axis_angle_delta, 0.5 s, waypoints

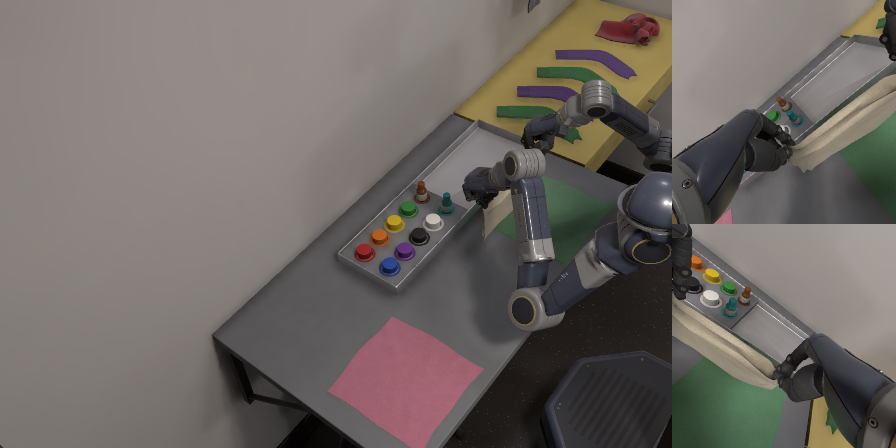R 469 -108 959, 1 5 -100, 100 3 1, 0, tips 12 43 122, 23 46 124, 5 56 123, -10 43 56, -22 42 51. L 485 102 959, 0 -5 -100, -99 13 -1, 0, tips 17 -48 123, 26 -57 127, 5 -38 118, -10 -43 56, -22 -42 51. Base. Camera -144 1183 2207, 51 -47 -72, -75 -65 -11

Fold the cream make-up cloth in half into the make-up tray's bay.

right position: -0.1 -0.1 0.0; thumb: 0.6 2.0 -1.0; index: -0.4 -1.2 -0.6; middle: 0.0 -0.7 -0.3; ring: 0.0 0.0 0.0; little: 0.0 0.0 0.0
left position: -0.1 -0.1 0.0; thumb: 0.3 -2.8 -1.6; index: -0.7 2.4 -1.0; middle: 0.0 0.2 -0.1; ring: -0.1 0.0 0.0; little: 0.1 0.1 0.0
base: 3.8 -10.9 0.0
